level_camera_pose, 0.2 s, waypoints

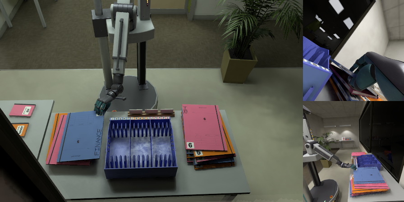R -288 1263 960, -32 55 -77, -32 -83 -46, 9, tips 16 37 121, 23 62 122, 3 62 122, -13 60 120, -27 71 107. Base. Camera 1359, 2 76 65, 100 -3 0
R428816490468555423468417454009t500500500i500500500m500500500r500500500l500500500 B500500500

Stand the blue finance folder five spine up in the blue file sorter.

R425802490469553421450420466000t502522491i499487496m501489495r501490496
